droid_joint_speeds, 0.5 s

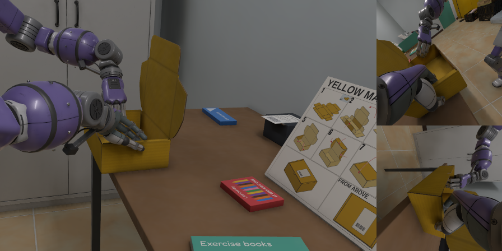R joints 35 52 -43 116 38 -23 -59, 471 -127 822, 79 1 -61, -1 100 0, 4, tips 11 36 124, 21 55 125, 4 55 124, -12 51 122. L joints 65 43 -56 93 85 -64 -56, 451 112 798, 0 0 -100, -2 100 0, 14, tips 16 -36 122, 20 -65 124, 4 -65 124, -12 -67 122. Torso joints 438. Base. Camera 233 -993 1172, 37 88 -31, 93 -36 8

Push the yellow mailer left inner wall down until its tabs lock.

[0.00, 0.00, 0.00, 0.00, 0.00, 0.00, 0.00, 1.00, 0.002, 0.000, 0.000, 0.001, 0.002, 0.001, 0.000, 0.000, 0.000, 0.000, 0.000, 0.000, 0.02, 0.01, 0.01, 0.03, 0.01, -0.02, 0.02, 1.00, 0.000, -0.009, -0.003, -0.001, 0.008, -0.001, 0.001, 0.011, -0.001, 0.000, 0.012, 0.000, 0.000, 0.000, 0.000, 0.000]
